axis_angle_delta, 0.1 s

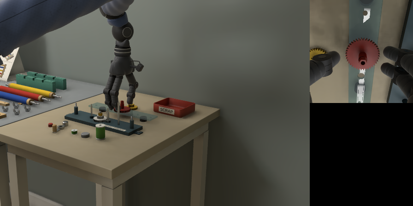R 806 -94 52, 0 0 -100, -99 -15 0, 69, tips 0 -47 176, 15 45 178, -15 45 178. Base. Camera -244 -1187 506, 72 64 -29, 67 -74 2

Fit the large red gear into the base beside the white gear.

position: 0.0 -0.1 -1.3; rotation: 0.11 0.12 0.99 0.3; gripper: 7.0; thumb: 0.0 0.0 0.0; index: 0.0 0.0 0.0; middle: 0.0 0.0 0.0
base: 0.0 0.0 0.0
